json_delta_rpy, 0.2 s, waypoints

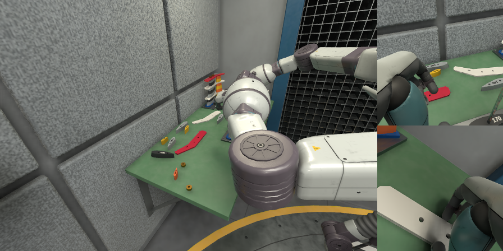R 597 -894 806, -1 -1 -100, -25 -97 1, 26, tips 24 25 133, 25 90 135, 8 54 93. L 649 -327 1033, -11 -44 -89, -97 25 0, 36, tips 23 -19 141, 23 -97 142, 8 -54 93. Base. Camera 587 525 1422, 28 -83 -49, -96 -28 -8

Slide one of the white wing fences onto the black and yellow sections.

{"right": {"position": {"x": 0.0, "y": 0.0, "z": -0.9}, "grip": 0.10, "thumb": {"thumb_x": 0.0, "thumb_y": 9.5, "thumb_z": -0.5}, "index": {"index_x": 1.5, "index_y": -11.0, "index_z": -4.0}, "middle": {"middle_x": 0.0, "middle_y": -0.5, "middle_z": -2.5}}, "left": {"position": {"x": 0.1, "y": -0.1, "z": -0.1}, "grip": 0.31, "thumb": {"thumb_x": 0.4, "thumb_y": 0.2, "thumb_z": 0.1}, "index": {"index_x": 0.0, "index_y": -0.1, "index_z": 0.0}, "middle": {"middle_x": 0.0, "middle_y": 0.0, "middle_z": 0.1}}, "base": {"forward": -0.1, "left": -0.1, "turn_left": 0.0}}
